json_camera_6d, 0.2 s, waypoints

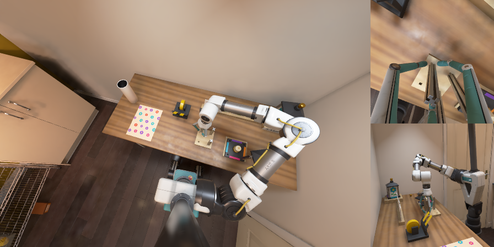R 119 52 898, 1 36 93, 96 26 -11, 32, tips 0 -22 199, 19 11 199, -19 12 199. Base. Camera 1747, 0 -36 -93
{"arm": {"position": [0.119, 0.052, 0.898], "rotation": [0.282, -0.895, 0.346, 0.959, 0.261, -0.109], "gripper": 0.032, "thumb": [0.000, -0.022, 0.199], "index": [0.019, 0.011, 0.199], "middle": [-0.019, 0.012, 0.199]}, "base": [0.000, 0.000, 0.000]}

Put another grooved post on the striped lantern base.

{"arm": {"position": [0.119, 0.054, 0.902], "rotation": [0.282, -0.895, 0.345, 0.959, 0.261, -0.108], "gripper": 0.032, "thumb": [0.000, -0.022, 0.199], "index": [0.020, 0.012, 0.199], "middle": [-0.019, 0.012, 0.199]}, "base": [0.000, 0.000, 0.000]}
